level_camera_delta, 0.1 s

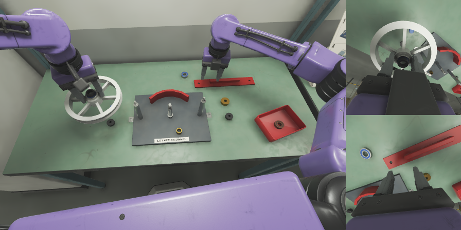R 158 518 473, 0 100 -1, 99 0 -13, 52. L -255 415 303, 0 100 0, 90 0 44, 47. Base. Head -9 61. Camera 595, 0 87 48, 100 0 0

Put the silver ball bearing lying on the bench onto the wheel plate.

R438517545501505500500 L500499500500500500490 B500500500
